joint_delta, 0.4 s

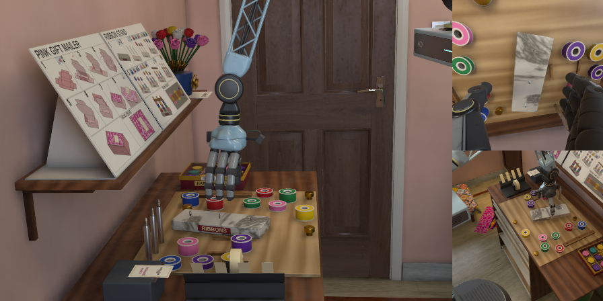R joints 4 63 4 97 2 17 -75, 737 2 139, 6 6 -100, 33 94 8, 144, tips 0 -85 176, 30 83 178, 0 83 178, -30 83 178. Torso joints 860. Camera 799 1702 680, -3 -97 -25, -100 5 -4

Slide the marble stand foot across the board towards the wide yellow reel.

R513571513417520519517501t500500500i500500500m500500500r500500500
